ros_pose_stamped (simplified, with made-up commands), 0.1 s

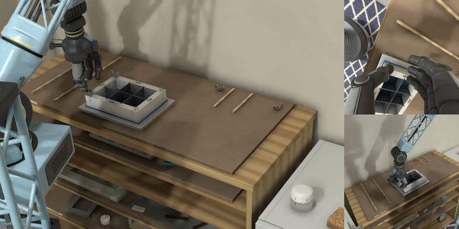R 661 60 103, 16 1 -99, 98 7 16, 34, tips 0 -32 177, 30 25 178, 0 25 178, -30 25 178. Camera -851 -687 1010, 80 25 -54, 25 -97 -6
pose: {position: {x: 0.6608, y: 0.0601, z: 0.1032}, orientation: {x: 0.680, y: 0.729, z: 0.060, w: 0.056}}
gripper: {position: 0.0338}
thumb: {thumb_x: 0.0000, thumb_y: -0.0320, thumb_z: 0.1767}
index: {index_x: 0.0303, index_y: 0.0255, index_z: 0.1778}
middle: {middle_x: 0.0000, middle_y: 0.0252, middle_z: 0.1779}
ring: {ring_x: -0.0303, ring_y: 0.0253, ring_z: 0.1780}

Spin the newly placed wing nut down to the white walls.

pose: {position: {x: 0.6711, y: 0.0414, z: 0.1033}, orientation: {x: 0.680, y: 0.729, z: 0.061, w: 0.058}}
gripper: {position: 0.0301}
thumb: {thumb_x: 0.0000, thumb_y: -0.0274, thumb_z: 0.1757}
index: {index_x: 0.0303, index_y: 0.0253, index_z: 0.1777}
middle: {middle_x: 0.0000, middle_y: 0.0250, middle_z: 0.1781}
ring: {ring_x: -0.0303, ring_y: 0.0251, ring_z: 0.1780}
